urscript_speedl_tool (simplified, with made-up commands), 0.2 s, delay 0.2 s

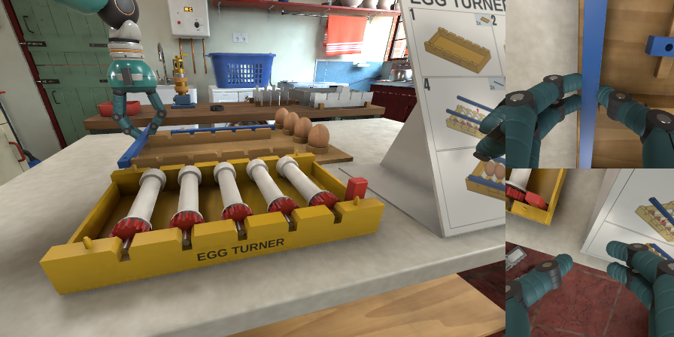R 214 47 173, -9 92 39, 81 -16 57, 32, tips 0 -25 145, 12 24 147, -12 24 146. L -250 127 476, 0 100 0, 97 0 24, 10, tips 0 14 145, 12 -13 146, -12 -13 146. Base. Head 22 25. Camera 170, 0 42 91, 100 0 0

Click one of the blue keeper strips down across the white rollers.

right: speedl(in_tool([0.000, 0.000, 0.000, 0.00, 0.00, 0.00]), a=5)
right: rq_move(190)
right: set_thumb([0.000, 0.000, 0.000])
right: set_index([0.000, 0.000, 0.000])
right: set_middle([0.000, 0.000, 0.000])
left: speedl(in_tool([-0.111, 0.127, -0.104, -0.01, 0.01, 1.04]), a=5)
left: rq_move(254)
left: set_thumb([0.000, 0.000, 0.000])
left: set_index([0.000, 0.000, 0.000])
left: set_middle([0.000, 0.000, 0.000])
set_base([0.000, 0.000, 0.00])
set_head([0.00, 0.00])
